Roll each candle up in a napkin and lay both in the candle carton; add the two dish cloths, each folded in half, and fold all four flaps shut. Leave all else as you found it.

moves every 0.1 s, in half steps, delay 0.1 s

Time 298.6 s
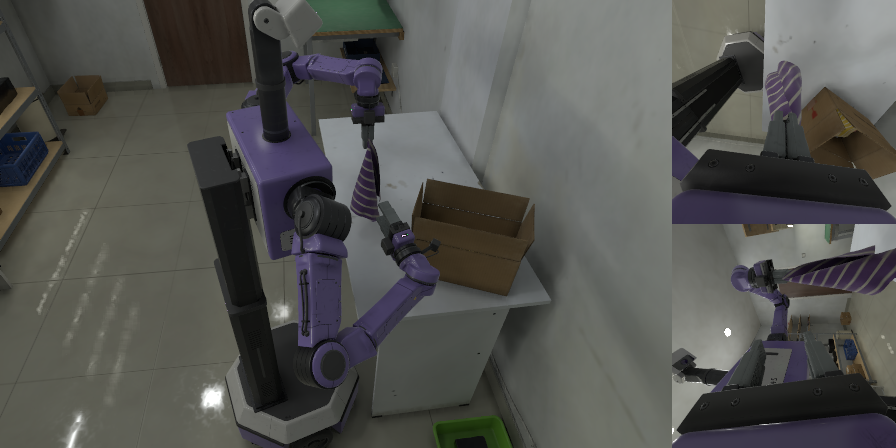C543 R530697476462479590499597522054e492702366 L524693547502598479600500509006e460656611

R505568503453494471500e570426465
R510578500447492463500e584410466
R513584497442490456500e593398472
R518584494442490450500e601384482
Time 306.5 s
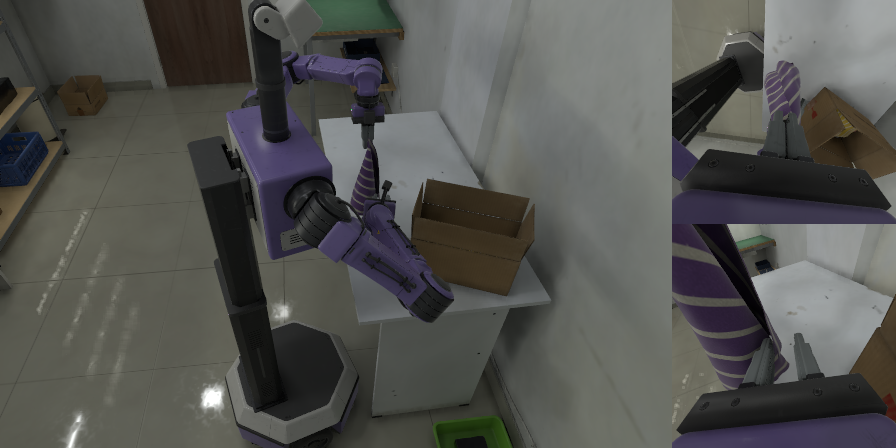C543 R537735536515537592599500484029e551699405 L524693547502598479600500509006e460656611

R519510523
R518510520
R513506515
hold
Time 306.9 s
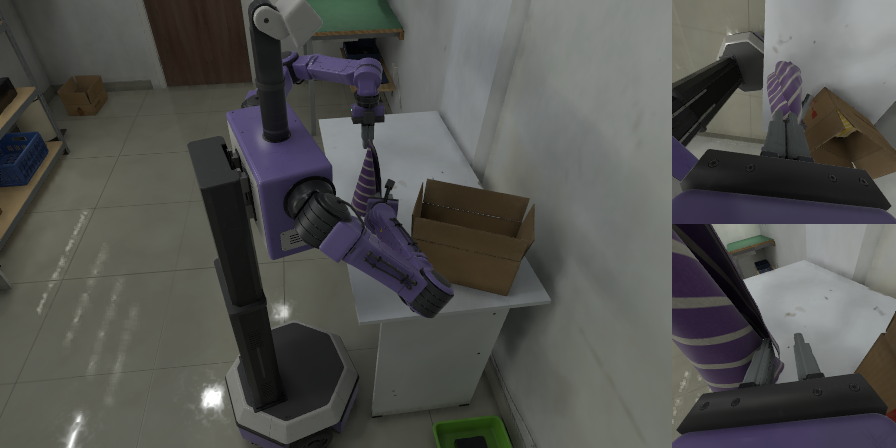C543 R540737539515537592599500484029e551700408 L524693547502598479600500509006e460656611

hold
hold
hold
hold
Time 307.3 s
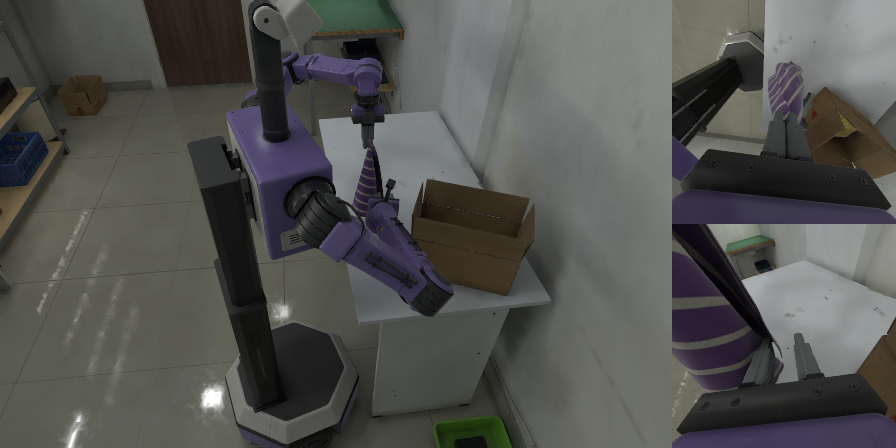C543 R540737540515537592599500484029e551700409 L524693547502598479600500509006e460656611

hold
hold
hold
hold
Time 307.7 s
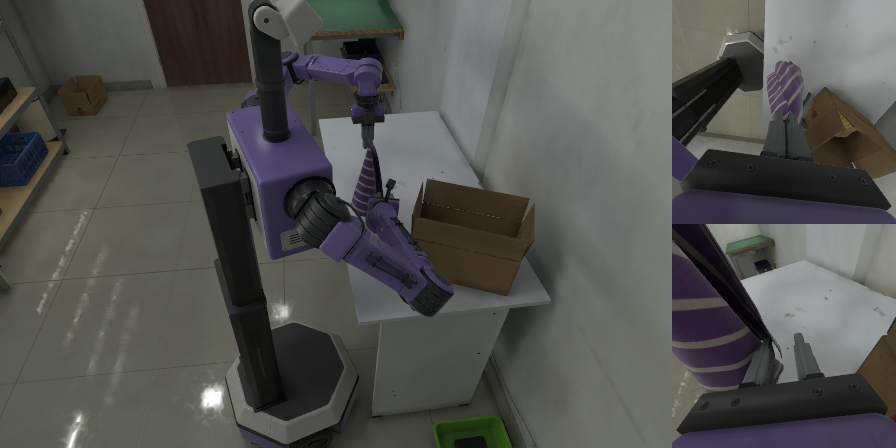C543 R540737540515537592599500484029e552700409 L524693547502598479600500509006e460656611

hold
hold
hold
hold
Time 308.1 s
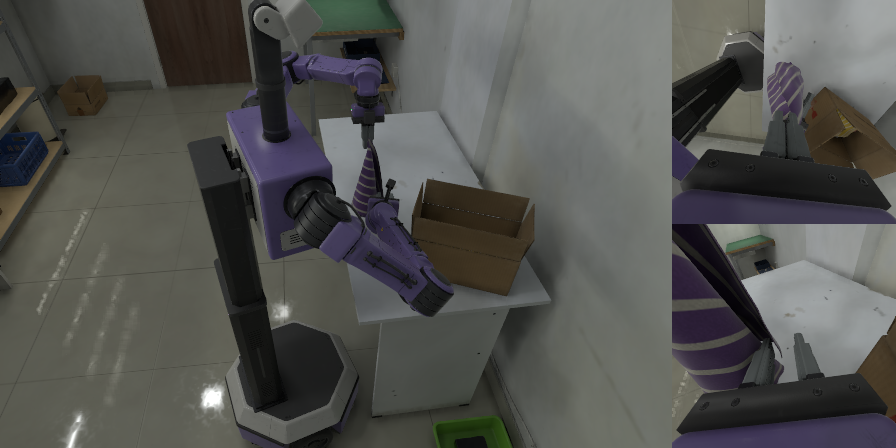C543 R540737540515537592599500484029e552700409 L524693547502598479600500509006e460656611

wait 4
R500500500500500500470
R497502503
R494502509
R491504510
R491504510
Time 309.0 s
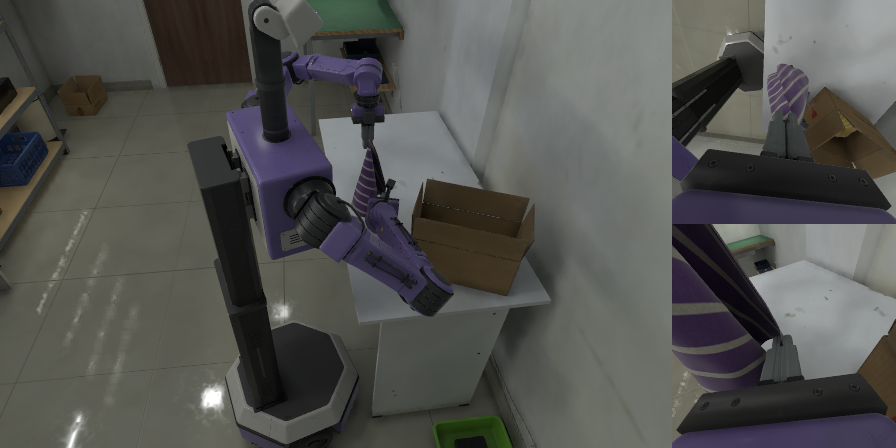C543 R540737540515537592599500484002e551700410 L524693547502598479600500509006e460656611

R492502506
hold
R498500502
hold
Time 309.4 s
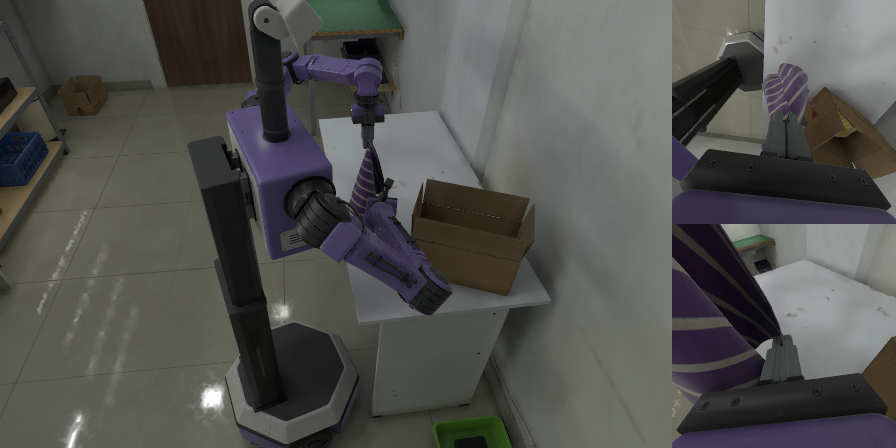C543 R539738542515537592599500484002e551701411 L524693547502598479600500509006e460656611

hold
hold
hold
hold
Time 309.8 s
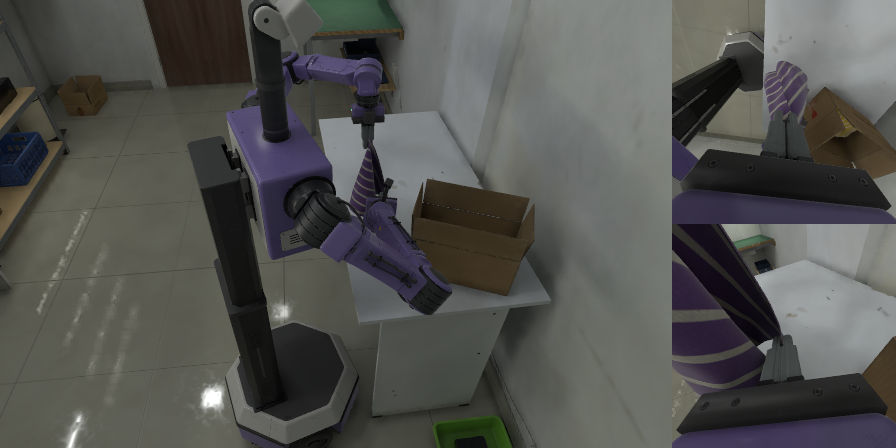C543 R539738542515537592599500484002e551701411 L524693547502598479600500509006e460656611

hold
hold
hold
hold
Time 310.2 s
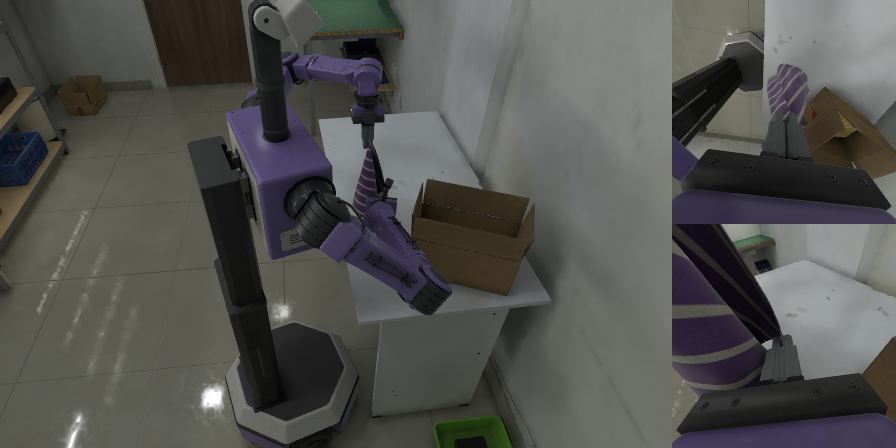C543 R539738542515537592599500484002e551701411 L524693547502598479600500509006e460656611

hold
hold
hold
hold
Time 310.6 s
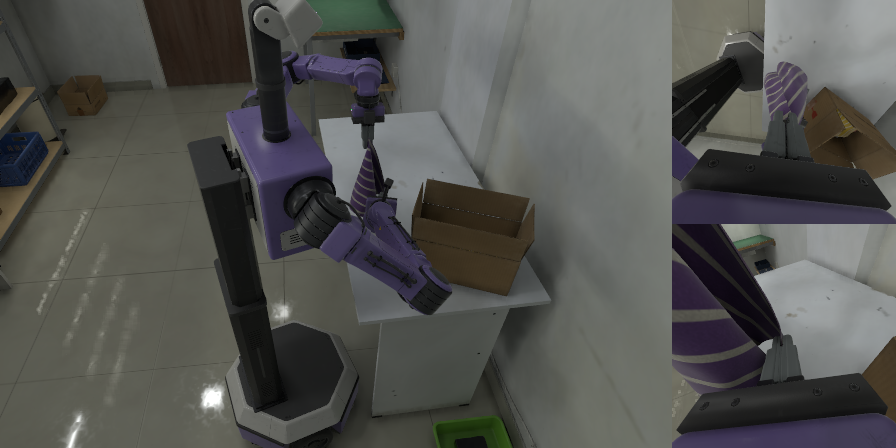C543 R539738542515537592599500484002e551701411 L524693547502598479600500509006e460656611

hold
hold
hold
hold
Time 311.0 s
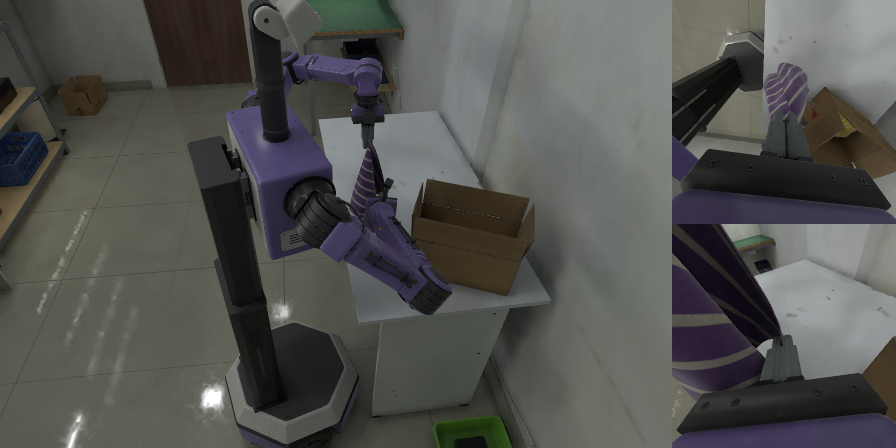C543 R539738542515537592599500484002e551701411 L524693547502598479600500509006e460656611

hold
hold
hold
hold
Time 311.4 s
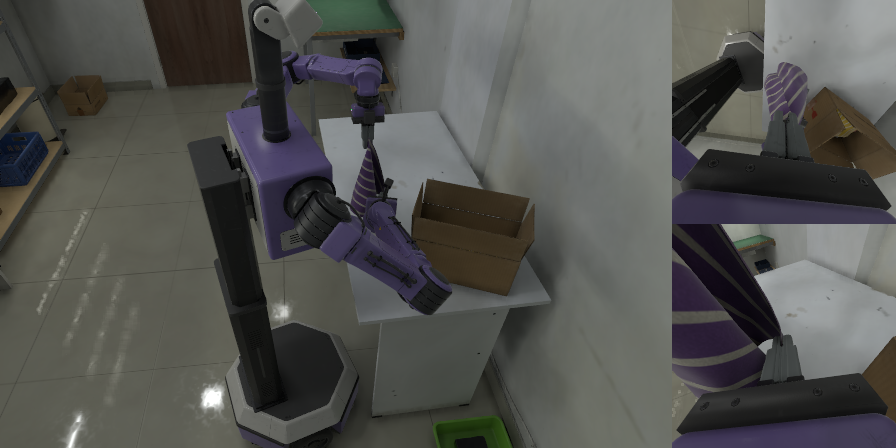C543 R539738542515537592599500484002e551701411 L524693547502598479600500509006e460656611

hold
hold
hold
hold
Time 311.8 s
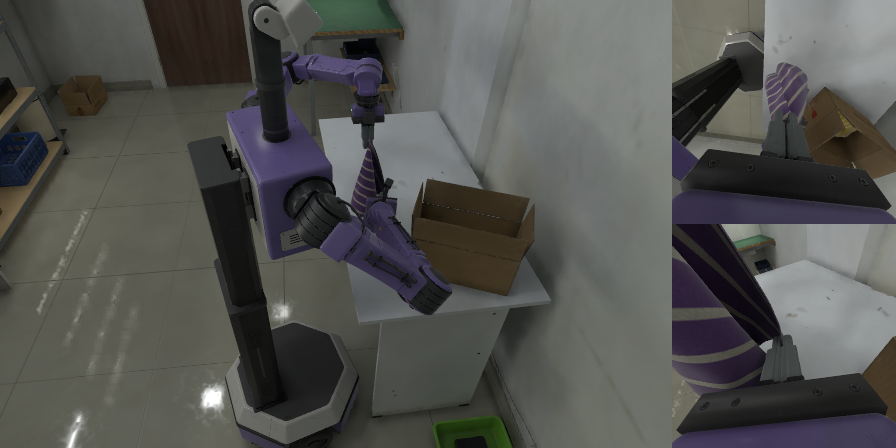C543 R539738542515537592599500484002e551701411 L524693547502598479600500509006e460656611

hold
hold
hold
hold
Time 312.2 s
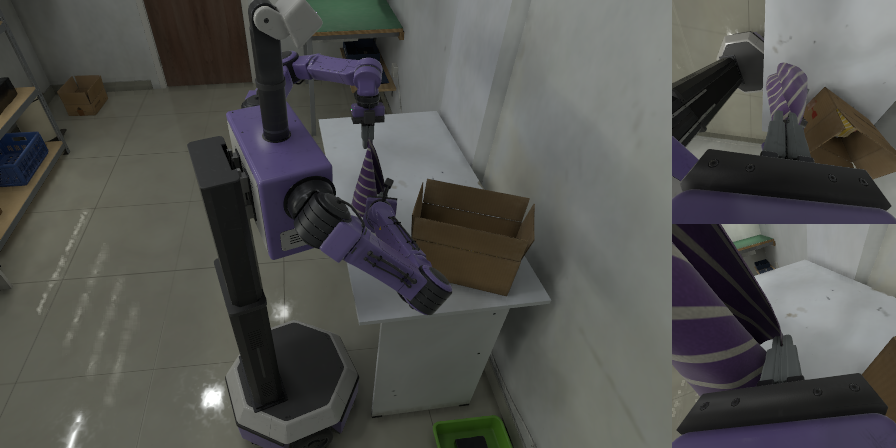C543 R539738542515537592599500484002e551701411 L524693547502598479600500509006e460656611

hold
R500492502492498500500 L502498527
R497486505484496500500 L506496557
R496478507477494501500e543438534 L510496582
R496476509473494500500e544430541 L512498593
